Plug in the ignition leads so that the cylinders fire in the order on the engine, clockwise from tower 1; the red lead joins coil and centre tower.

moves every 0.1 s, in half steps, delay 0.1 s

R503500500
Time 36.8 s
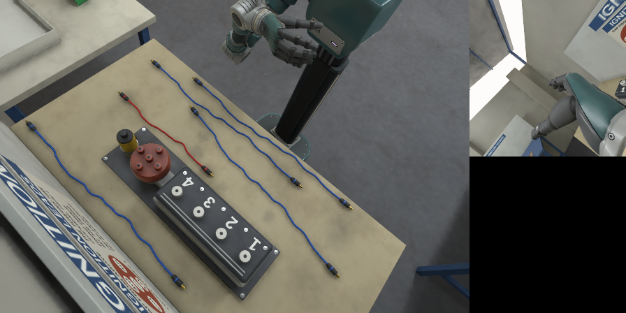C564 R560612380594483469466480408096t515488623i521606624m504606625r487607622l472604602e527698458

hold
Ri501500500r500489501l500498501
Ri502500500m501500500r500458494l502476507
Ri502500500m502500500r502437467l506446496
Rm502500500r503450448l507439468
Rl505462455
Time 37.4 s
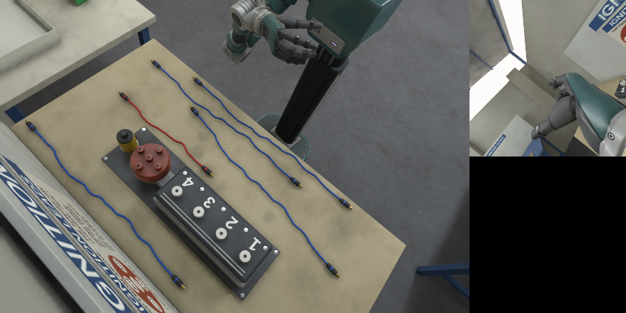C564 R560612380594483469466480408096t515488623i523605624m505606625r488561613l474576609e527698458

Rl501489465
Rl500501487
Rr500501495l501500495
Rl501501496 B501501504
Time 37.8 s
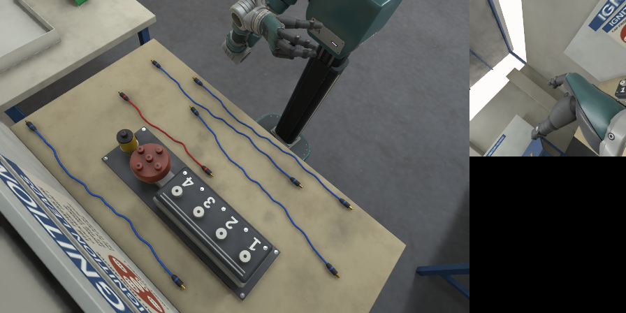C564 R560612380594483469466480408096t515488623i523606624m506606625r490539571l478538563e527698458

Rr500500498l501500498 B504503513
Rr500500499l500501499 B509505527
R505500496 B514508541
B518511554
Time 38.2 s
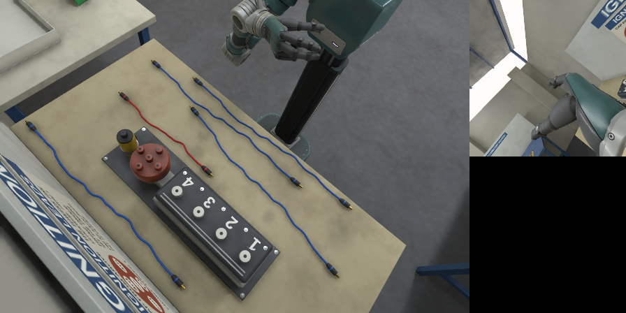C564 R562612377595483473469480407096t515488623i523606624m506606625r490540567l479538560e526698453

B521514564
B524515572
B525516577
B526517580
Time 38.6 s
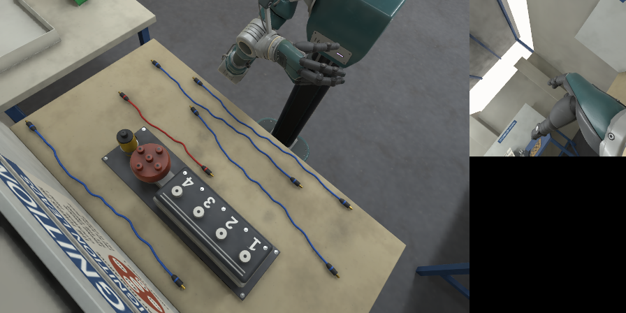C564 R573612361598483489486480403096t515488623i523606624m506606625r490540566l479539560e524698430

B525517580
B525517578
B523516573
B521514566
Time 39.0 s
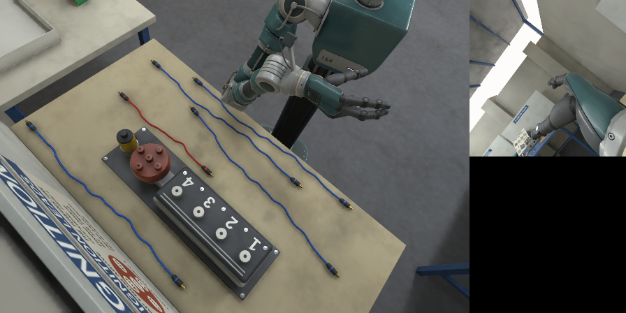C564 R590612343598483512508480402096t515488623i523606624m506606625r490540566l479539560e528698399

B518511556
B515509544
B510506531
B505503517
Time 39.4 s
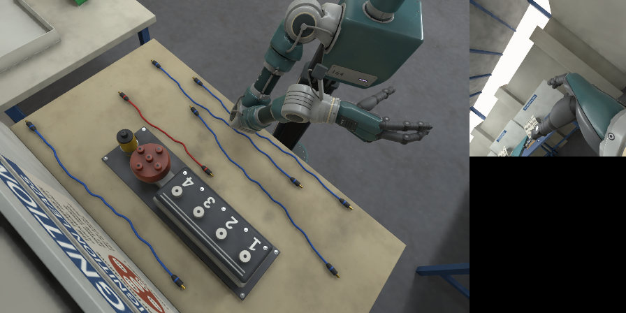C564 R606612333594483528524480405096t515488623i523606624m506606625r490540566l479539560e535698378

hold
hold
hold
hold
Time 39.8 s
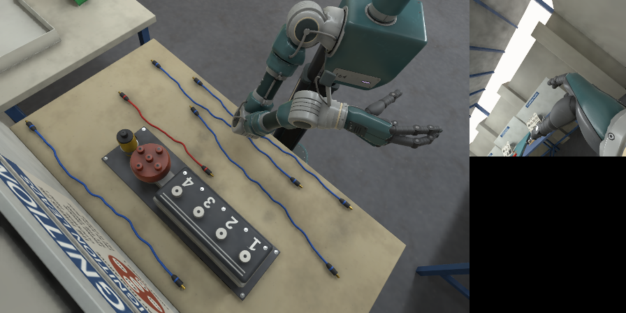C564 R609611332594483531527480406096t515488623i523606624m506606625r490540566l479539560e536698375

hold
hold
hold
hold
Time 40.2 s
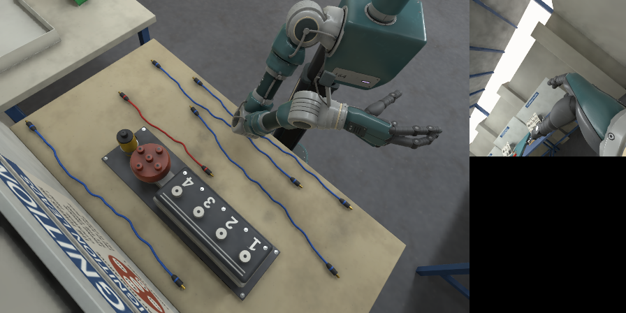C564 R609612332594483530527480406096t515488623i523606624m506606625r490540566l479539560e536698375

hold
R503496502502498497500
R502490501508496493500e496500502
R499484502512494487500e492498501
R496478502520490480500e488498503
R493472502526488474500e488498503
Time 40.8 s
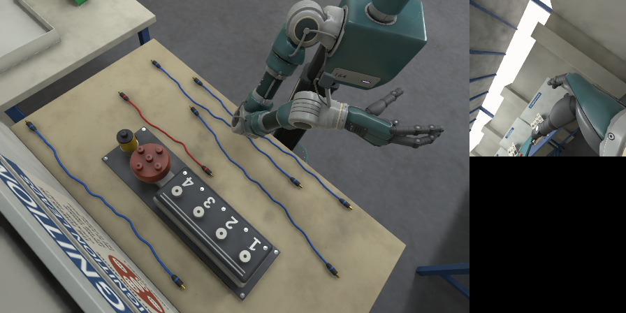C564 R608610332592477532528483406096t515488623i523606624m506606625r490540566l479539560e536698375

R491466499531484468500e488496503
R487462498537480463500e485496504
R481462491543476457500e484496505
R472462487549472454500e481494506
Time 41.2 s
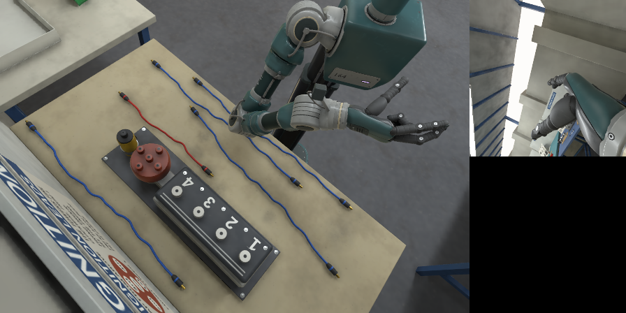C564 R605602331580451533536496407096t515488623i523606624m506606625r490540566l479539560e533697375

R467464478552468449500e480494507
R461466472557466445500e478492506
R455474463561462440500e477492508
R450484453564458436500e476492510
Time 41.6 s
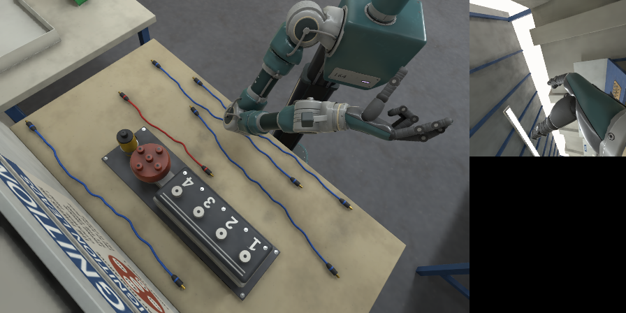C564 R597593326550416522557512419096t515488623i523606624m506606625r490540566l479539560e529696376

R444498442568456431500e476492510
R441512435569456426500
R440528429569456422500e476490510
R440544426569456419500e472488512
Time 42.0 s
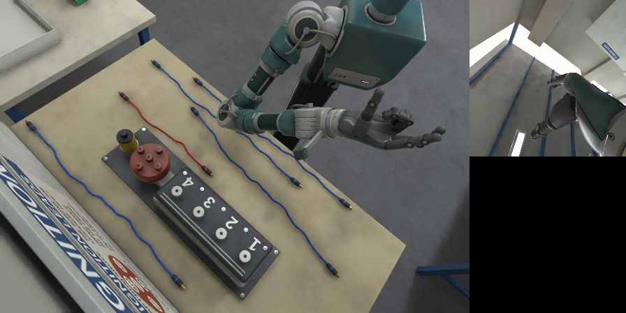C564 R583592313502401486584510446096t515488623i523606624m506606625r490540566l479539560e524694378

R440562426567458415500e472486512
R441580428565462411500e472488512
R446592436562470409500e473486510
R448604442558476406500e473484510
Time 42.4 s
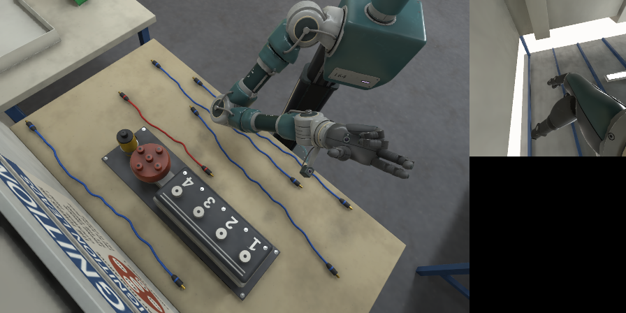C564 R568605296461432438592475470096t515488623i523606624m506606625r490540566l479539560e518691380

R450614453554484406500e473484510
R452622465548492407500e475484511
R452622477543500410500e475484511
R455620490540508415500e476484510
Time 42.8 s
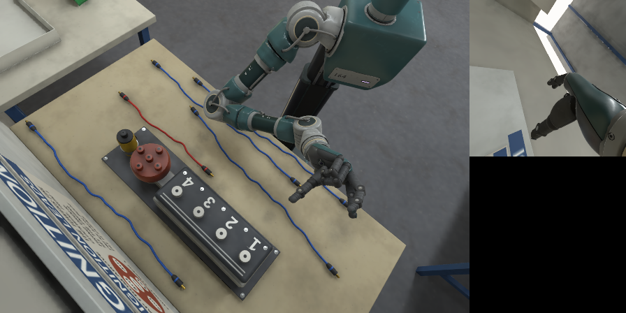C564 R557630285445493417565433463096t515488623i523606624m506606625r490540566l479539560e513688382

R457618501535514419500e479486509
R459612512530520425500e479486509
R460604521527526433500e481486509
R463592527521530441500e484486505
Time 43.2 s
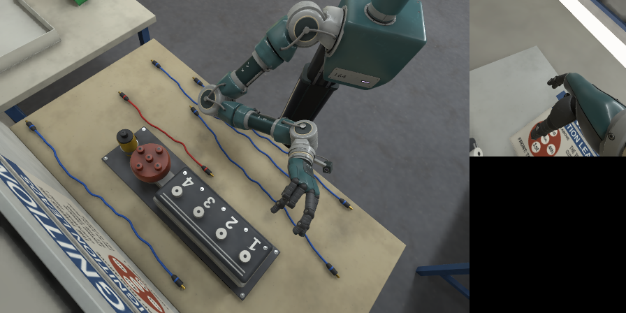C564 R547657284450544426517421441096t515488623i523606624m506606625r490540566l479539560e508685384

R466582530518532449500e484486505
R468572534515532456500e486488505
R471560533512530464500e488490506
R475552534508528471500e489492505
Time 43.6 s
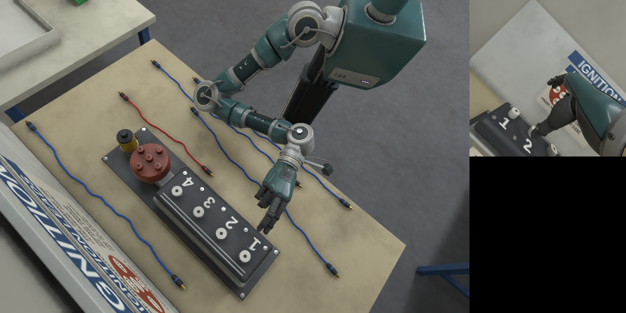C564 R539675291458570443474430433096t515488623i523606624m506606625r490540566l479539560e505683386

R479540529506526478500e490492503
R484530525507520483500e493492502
R489522519505516489500e493494502
R493514512503510492500e496496502
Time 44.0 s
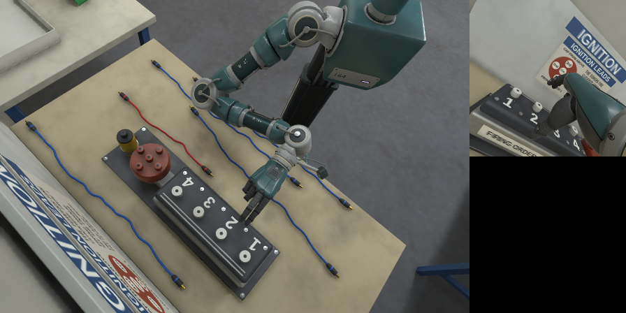C564 R535685297462580454451440437096t515488623i523606624m506606625r490540566l479539560e503681387

hold
hold
hold
hold
hold
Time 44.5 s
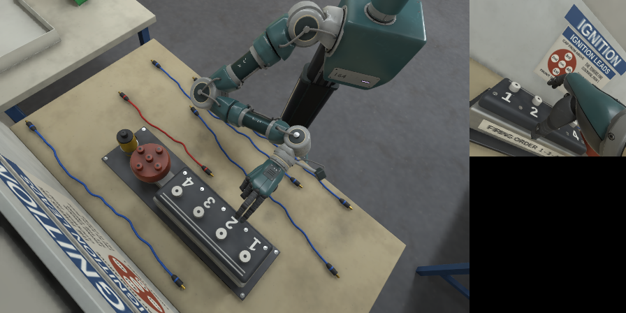C564 R533687299463582457446443438096t515488623i523606624m506606625r490540566l479539560e503681387

R503498502
R505498504
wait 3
R490496493501500498500t500503501i500494501m500497500
R477496484502500497500t500508501i500488501m500491500
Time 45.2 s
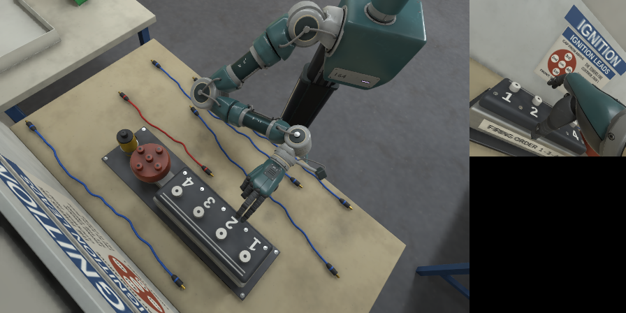C564 R534687299463582457446443438096t515488623i523606624m506606625r490540566l479539560e503681387

R462494470506500495500t500512501i500486501m500488500
R452494460510500490500t500512500i501488500m500488500
R438490450512498487500t500511500i501489500m500488500
R426490441513498482500t500512500i500496500m500488500e473462490
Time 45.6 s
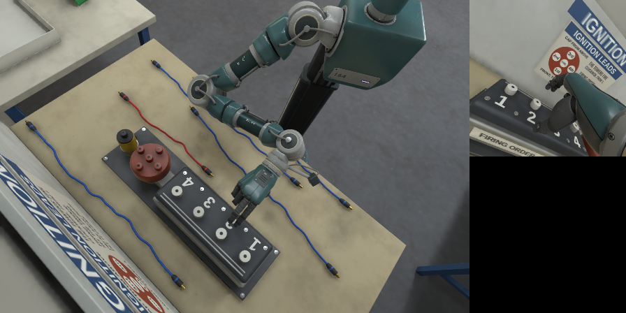C564 R527686293466585461444448436077t515500624i523590626m506594625r490540566l479539560e500678386

R422488438515498483500t500507500i500496500m500495500e475460484
R420488437515498483500t500505500i500497500m500495500
R423488436515498483500t500503500i500498500m500498500
R422492438513500482500t500512499i499494499m500494499r500500498l500500498
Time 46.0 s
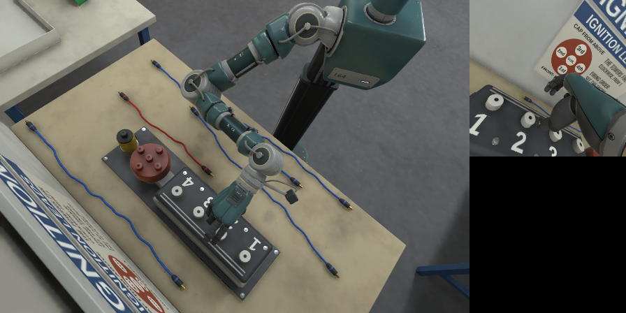C564 R511685281477593470439462430059t515510624i524583626m506584625r490540566l479539560e496671383

R422504438513500482500t500502500i500499500m500499500r499500500l500500499
R426520439513498482500t500498500r500500501
R436544446515498483500r500500501l500500501
R447564457515500483500
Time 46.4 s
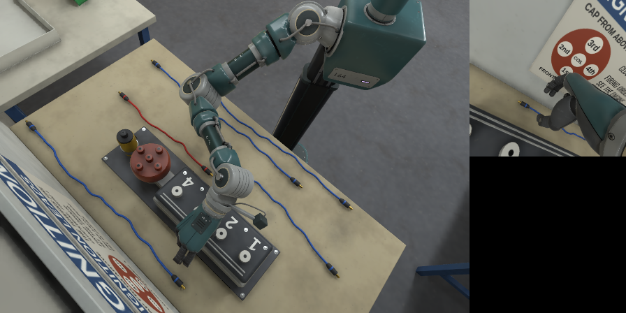C564 R495686268490597480436478427051t515515624i524581625m506581625r490540566l479539559e496667375

R467584471513500485500
R481594481511500488500
R493596490506500492500e519516487
R496592495502500497500
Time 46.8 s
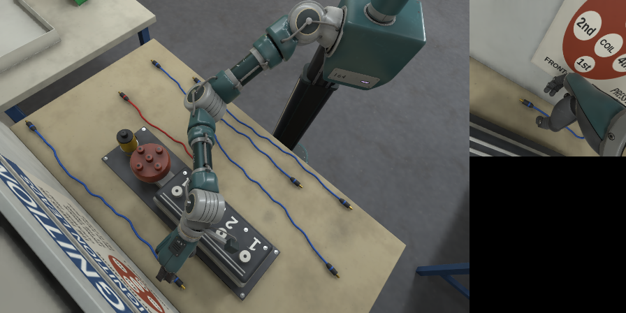C564 R487702262501599489434493425054t515512624i524581626m506581625r490540566l479539560e501668368

R498578496
R500564497
R498544499
R502530501
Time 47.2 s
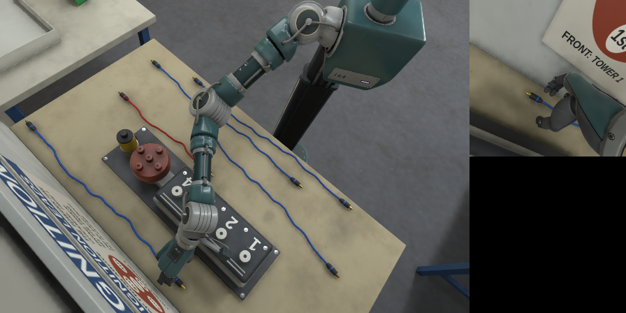C564 R486719260503600491434495425054t515512624i524581626m506581625r490540566l479539560e504671367

R502514501
hold
R502498501
hold
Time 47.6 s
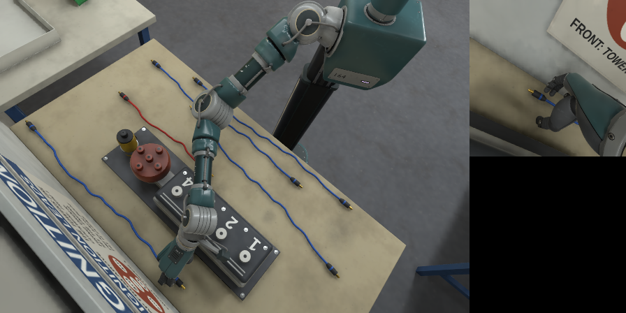C564 R486723260503600490434495425054t515512624i524581626m506581625r490540566l479539560e506672367

R502498501t500504500i500497500m500497500
R501502496t500506500i500495500m500495500
R501504488t500508500i500493500m500493500
R502508484t500504500
R500510483t500504500i500494500m500495500
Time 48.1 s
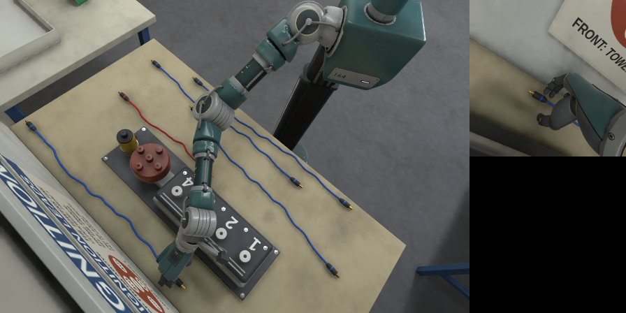C564 R485724258503600491434495425042t515519624i524575626m506575625r490540566l479539560e506672366

R501516486t500503500i500494500m500495500
R501518491t500504500m500495500
R501518496t500504500
R502516501t500501500i500498500
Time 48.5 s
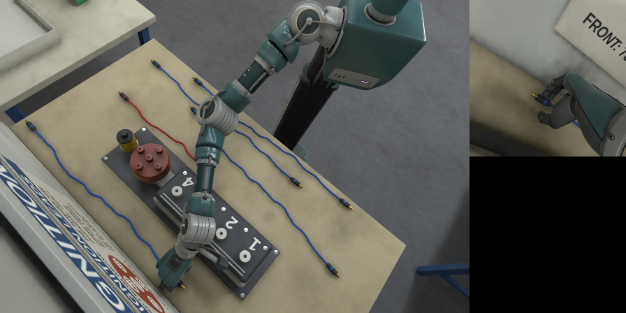C564 R485728255503600491434495425032t515522624i524569626m506570625r490540566l479539560e509672362

R503516502t500506499i499496499m500497499r500500498l500500499
R503510502t500508499i499496499m500495499r500500497l501500497
Rt500502500i500501500m501500500r500500501l501500500
Rm500502501r500500502l500500501
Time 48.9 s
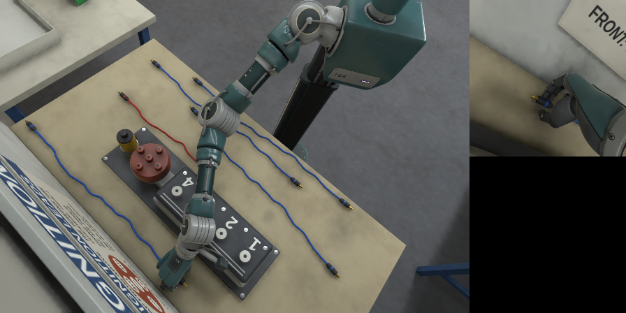C564 R485730255503599490434495425023t515528624i523565625m506566625r490540564l479539558e511673361

Rt500497501
Rt500500501i500498500m500497500
Rt500503501i500495500m500495500
Rt500504500m500495500
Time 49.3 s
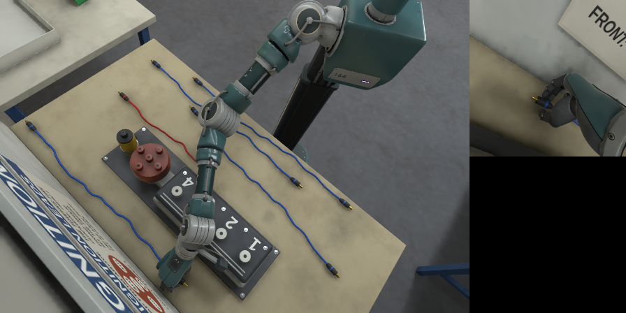C564 R485729255503599490434495425025t515527624i523567625m506566625r490540566l478539559e511673361

R500508503t500505500i500495500m500495500
Rt500506500i500495500m500495500
Ri500495500m500495500
Rt500507500i500495500m500494500
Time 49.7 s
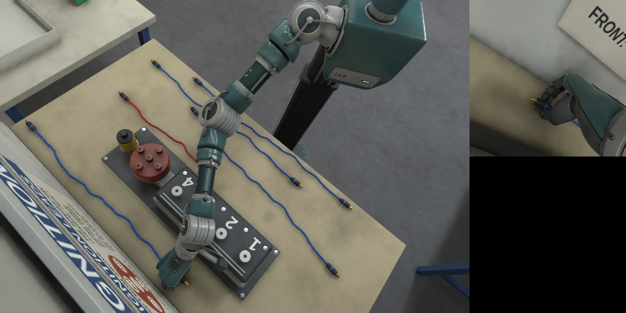C564 R485729255503599490434495425016t515529625i524560625m506560626r490540566l478539559e511672360

Rt500503499i500495500m500500499
Rt500506499i500499500m500498499
Rt501517495i499495498m500494497r500500498l501500499
Rt503527491i498491496m499488495r500500497l501500497
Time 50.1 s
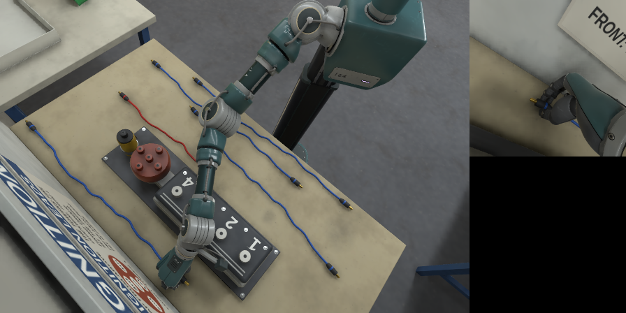C564 R485729255503599490434495425014t515529625i524558626m506559626r490540566l478539559e511672360

Rt504533486i497487494m499486493r500500497
Rt504532487m499486493r500500497l501500497
Ri498486494m499486493r500500497
Rr500500497l501501498
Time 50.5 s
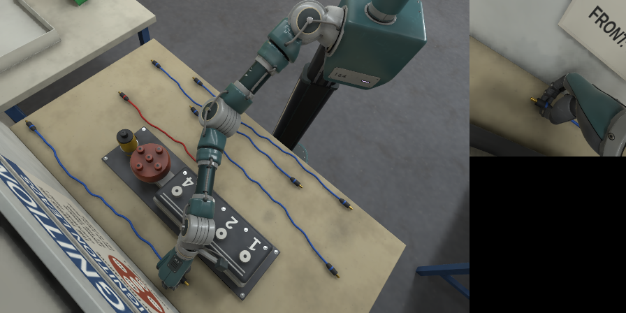C564 R485729255503599490434495425011t515532625i523557625m507558625r490540562l479539556e511672360

Rr500500497l500500498
hold
Ri496487495r500501497l500500498
hold
hold
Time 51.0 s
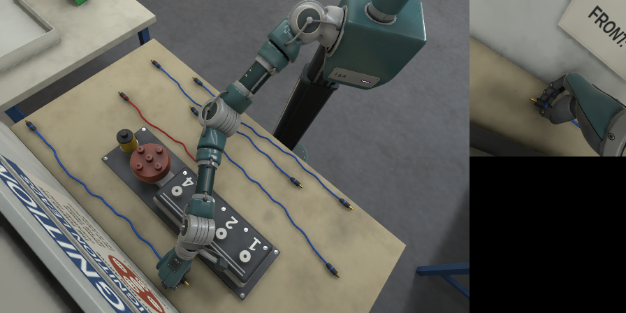C564 R485729255503599490434495425011t515532625i524557625m507558625r490540559l479539553e511673360

Rr499501499l500501499
R501498506
R502480507
R504452508i498486494r500501499l500501499
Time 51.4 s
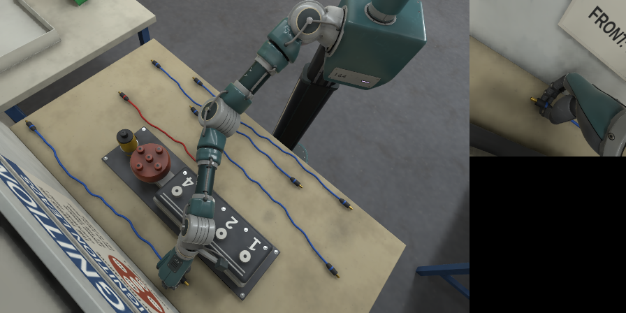C564 R485729255503600491434495425011t515532625i523557625m507558625r490541557l479541552e511673361

R509420509
R510400510504496505500
R513386509511490513500e473458493
R514390508519482521500
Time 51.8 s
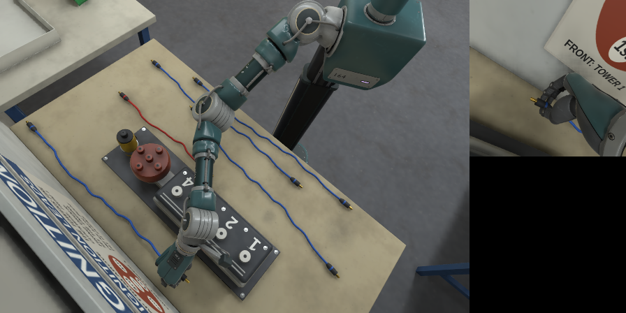C564 R486713257501600492435494424011t515532625i524557625m507558625r490542556l478541551e506670363

R517406507525474530500
R520422510529468538500
R525430513527468542500
R529434518523468544500
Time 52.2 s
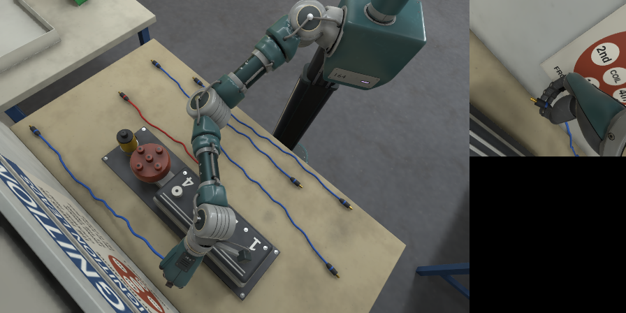C564 R488695259478597507452496412011t515532625i524557625m507558625r490542556l478541551e503661360

R534438525521468545500
R539444531519468546500
R546452536516468546500
R549460541512468548500
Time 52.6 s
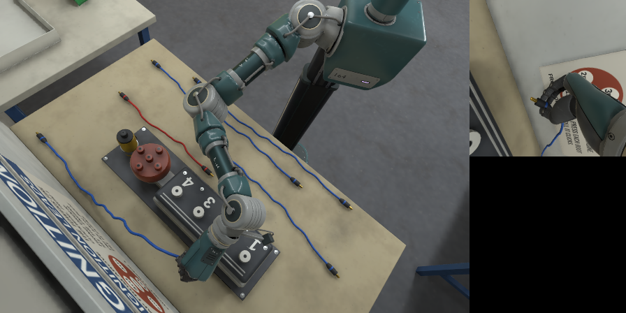C564 R494683264447584511474497403011t515532625i524557625m507558625r490542556l478541551e501657359

R553466546509468549500
R556476548507468548500e478492526
R557482551505468548500e478492526
R557488551502468548500
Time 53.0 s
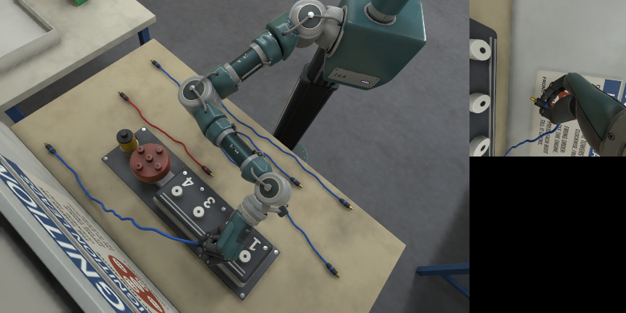C564 R504675273420560500498497400011t515532625i524557625m507558625r490542556l478541551e497655364

R557496554497468548500
R549512548496468546500
R538534540493468544500
R526552526492472541500
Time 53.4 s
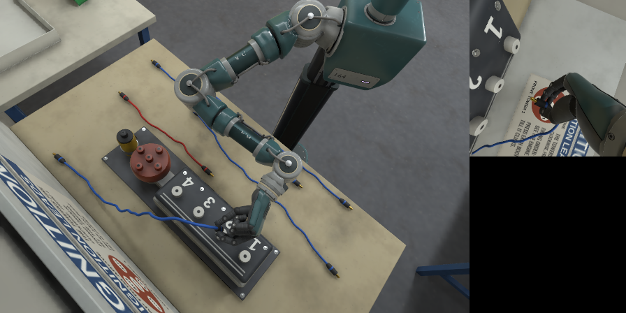C564 R513675282407531479522499403011t515532625i524557625m507558625r490542556l478541551e493656370

R514560515491478533500
R505556506494484522500
R500546503496490512500
R502530501498496506500e500504503
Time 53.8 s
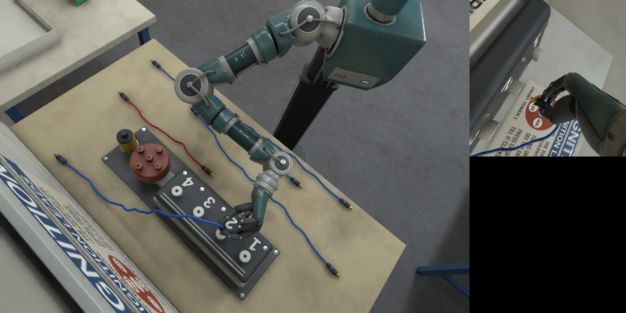C564 R516686284407510464536500407011t515532625i524557625m507558625r490542556l478541551e492660376

hold
hold
hold
hold
